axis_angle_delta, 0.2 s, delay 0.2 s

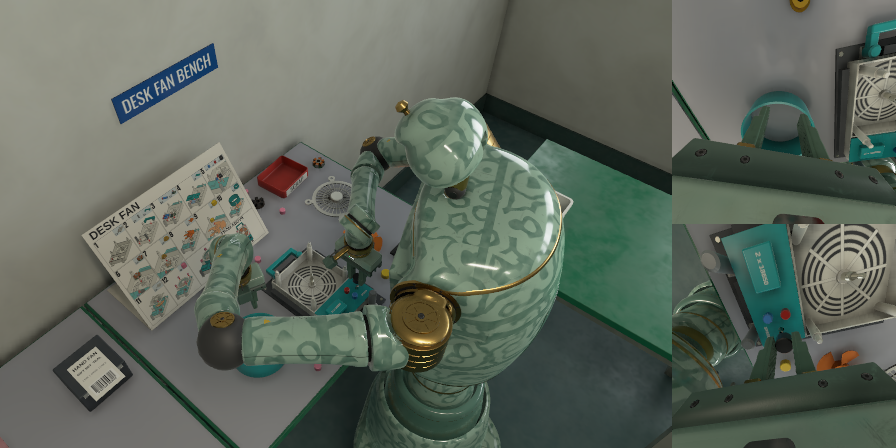R 262 -65 86, 0 -1 -100, 94 -35 1, 23. L 483 125 110, 0 1 -100, -70 -72 0, 40. Base. Camera 35 716 1231, 22 -61 -76, -94 -34 0

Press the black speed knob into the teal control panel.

right position: -0.2 0.2 -0.8; rotation: -0.14 -0.22 0.97 0.4; gripper: 1.3
left position: 0.0 0.0 0.0
